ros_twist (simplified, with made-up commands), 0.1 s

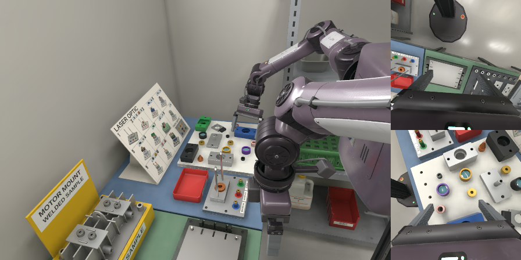R 354 -543 59, 24 44 -86, 88 -48 0, 110. L 323 130 303, 0 0 -100, 0 100 0, 110. Base. Camera 387 491 782, 15 -82 -56, -99 -12 -9

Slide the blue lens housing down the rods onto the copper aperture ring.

right_twist: {linear: {x: -0.009, y: -0.083, z: 0.003}, angular: {x: 0.05, y: -0.01, z: 0.30}}
right_gripper: {position: 0.110}
left_twist: {linear: {x: 0.004, y: -0.003, z: -0.001}, angular: {x: 0.00, y: 0.00, z: 0.00}}
left_gripper: {position: 0.110}
cmd_vel: {linear: {x: 0.000, y: 0.000}, angular: {z: 0.00}}
